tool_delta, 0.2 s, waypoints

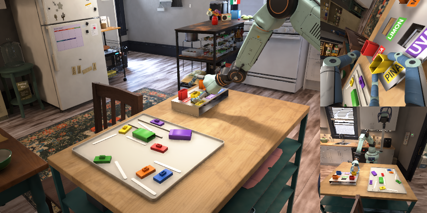R 137 474 1226, -65 53 55, 40 85 -35, 71, tips 0 -44 147, 35 26 147, -35 25 147. Base. Camera 574, -3 40 92, 100 6 0

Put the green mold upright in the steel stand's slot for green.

R500498499500500500499t500502500i501495500m499496500 B500500500
